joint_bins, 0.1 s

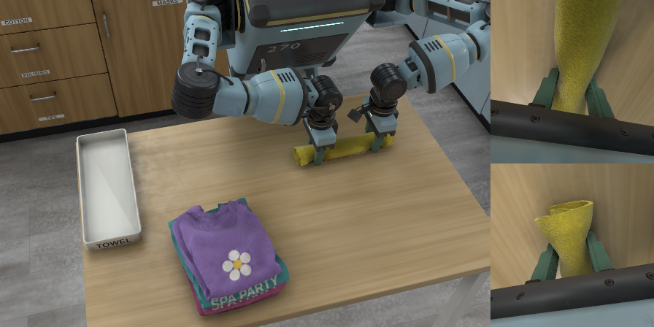R joints 128 21 -104 116 89 -77 4, 402 -42 795, -1 1 -100, -100 -1 0, 38. L joints 137 33 -114 126 -90 70 0, 394 122 796, 0 -1 -100, -100 0 0, 38. Torso joints 318. Base. Camera 1277 -454 1828, -64 16 -75, 24 97 1

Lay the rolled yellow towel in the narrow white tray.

128 128 128 128 128 128 128 82 128 128 128 128 128 128 128 82 128 128 128 128
